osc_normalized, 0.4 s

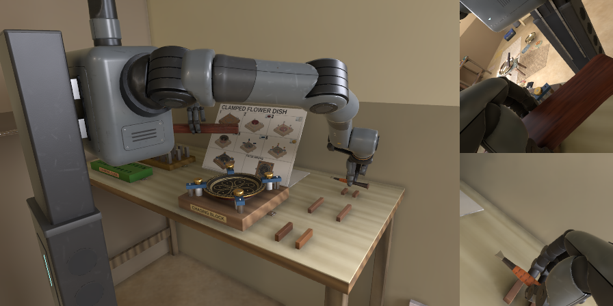R 711 -276 51, 5 16 -99, 93 35 10, 6, tips 17 37 123, 25 62 124, 6 58 124, -14 43 56. L 416 200 225, 7 -5 -100, 68 74 1, 47, tips 18 -15 124, 26 -79 125, 6 -79 125, -14 -43 56. Base. Camera -226 -749 469, 62 73 -29, 75 -65 -4

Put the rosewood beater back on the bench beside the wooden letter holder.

[0.003, 0.000, -0.011, 0.000, 0.000, 0.000, 1.00, 0.000, 0.000, 0.000, 0.000, 0.000, 0.000, 0.000, 0.000, 0.000, 0.000, 0.000, 0.000, 0.033, 0.282, 0.089, 0.007, 0.002, 0.667, 0.32, -0.006, 0.000, -0.006, 0.000, 0.000, 0.000, 0.000, 0.000, 0.000, 0.000, 0.000, 0.000, 0.000, 0.000, 0.000]
